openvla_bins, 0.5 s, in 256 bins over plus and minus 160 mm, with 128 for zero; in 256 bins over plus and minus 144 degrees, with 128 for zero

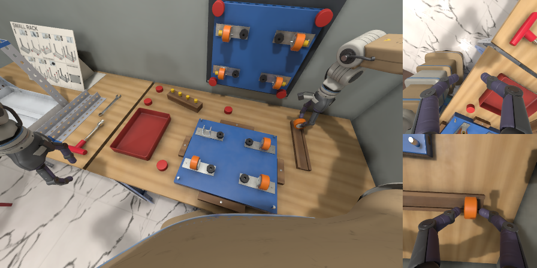R 452 -61 647, 0 58 82, 23 -79 56, 34, tips 0 -25 146, 0 26 146. L -391 104 432, 0 58 81, -30 -78 55, 42, tips 0 30 146, 0 -29 147. Base. Camera 552, 0 -58 -81

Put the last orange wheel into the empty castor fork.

128 128 128 128 128 128 39 128 135 128 128 121 128 128 128 128 128 128 128 86 128 128 128 128 128 128 128 128 128
